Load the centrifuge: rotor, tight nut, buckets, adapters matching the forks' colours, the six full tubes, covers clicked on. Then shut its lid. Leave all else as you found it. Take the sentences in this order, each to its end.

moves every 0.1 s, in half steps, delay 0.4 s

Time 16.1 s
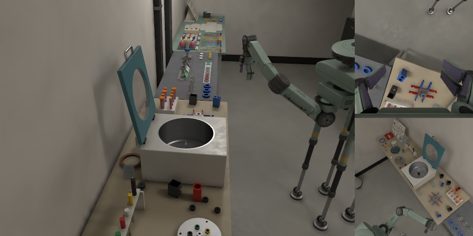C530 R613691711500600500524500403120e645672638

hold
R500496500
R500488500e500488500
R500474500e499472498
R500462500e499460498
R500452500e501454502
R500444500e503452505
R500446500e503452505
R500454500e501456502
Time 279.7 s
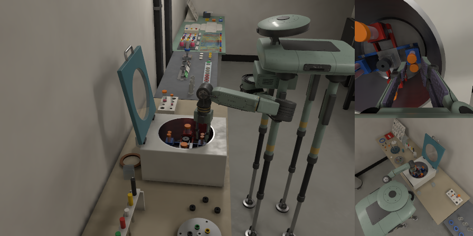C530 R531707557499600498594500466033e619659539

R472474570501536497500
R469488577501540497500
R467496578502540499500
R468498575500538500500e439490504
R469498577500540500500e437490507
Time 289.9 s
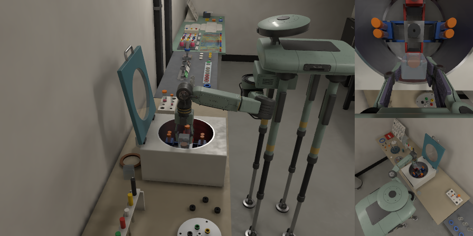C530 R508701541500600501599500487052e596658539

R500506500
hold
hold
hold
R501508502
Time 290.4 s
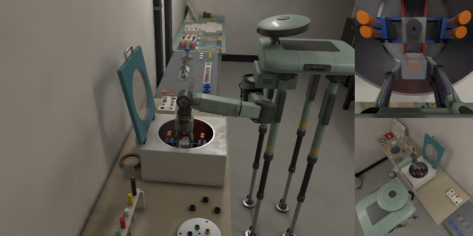C530 R508707541500600500599500488052e597661538

R501516502
R501522502
R500530500
hold
hold
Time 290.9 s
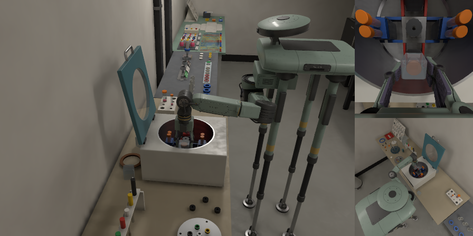C530 R508708541500600500599500488052e597661538

R499518503
R499508503
R501498502
R501490502
R501488502
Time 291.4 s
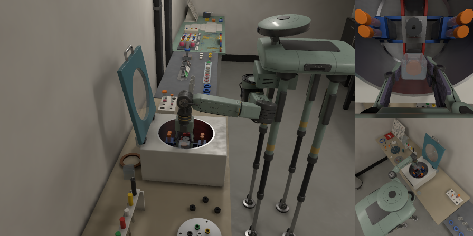C530 R508708541499600500599501488052e597661538

hold
hold
hold
hold
R499502503
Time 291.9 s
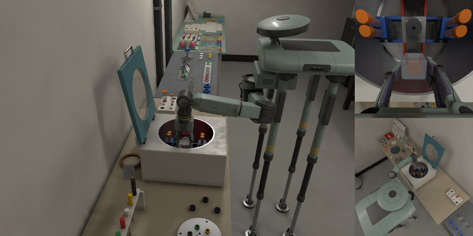C530 R508707541500600500599500488052e597660538

R499506503
R499506503
hold
hold
hold
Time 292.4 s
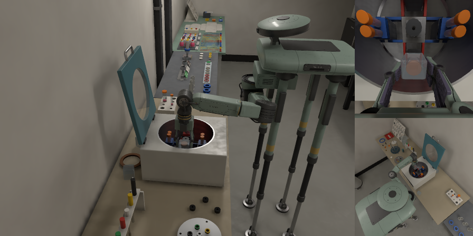C530 R508707541500600500599500488052e597661538

R499498503503500501515
hold
R500500500
hold
hold
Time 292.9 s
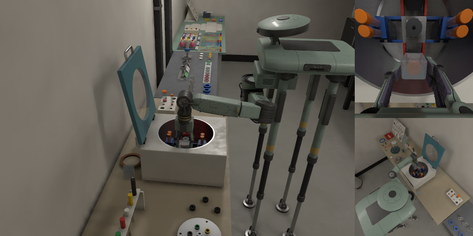C530 R508708541500600500599500488052e597661538

hold
hold
hold
R499478505
R496456516
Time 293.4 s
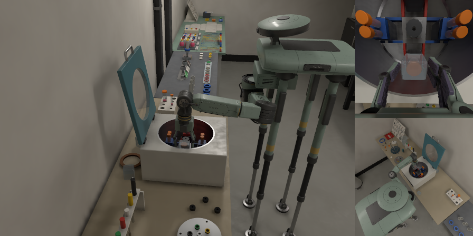C530 R508708541500600501599501488067e597661538

R490450546496500500500
R484460575495500499515
R480474596493500500500
R478486604494500501500
R478492604494500501500
R476494605494500501500
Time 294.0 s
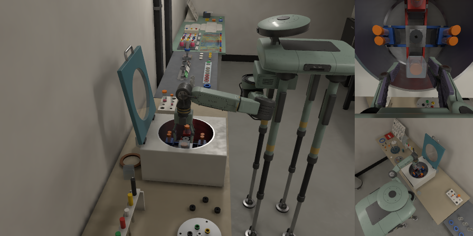C530 R506699550500600499599500488067e594655540

R476494608494500501500e441484521
R476494605496500500500e432500519
R478494604496500500500e429496526
R478496604494500501500
R477498607494500501500
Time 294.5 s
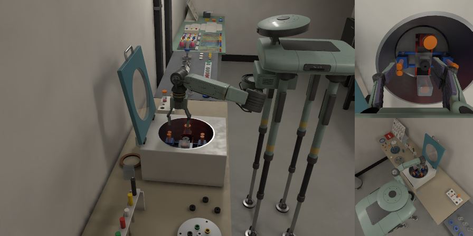C530 R500696578499600492599500488082e582649545

R478504604494500501500
R477516602494502501500e420502545
R475526599494502501500e414524544
R463538590496500500500
R445546572494500501500
